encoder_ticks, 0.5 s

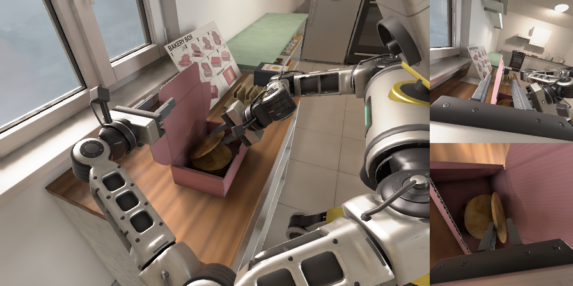R joints 70 13 -75 121 25 -110 172, 444 5 110, 76 3 -65, 65 3 76, 24. L joints 62 39 -40 76 140 -69 115, 534 109 261, 3 -100 1, -100 -3 1, 43. Torso joints 282. Base. Camera 199 489 525, 37 -69 -63, -90 -43 -5
2843,2200,1196,3421,2333,798,4007,24,2756,2486,1599,2910,3638,1264,3360,43,282,0,0,2048

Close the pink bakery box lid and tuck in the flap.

2819,2167,1321,3292,2576,764,3938,54,2749,2487,1606,2921,3630,1266,3325,0,281,0,0,2048
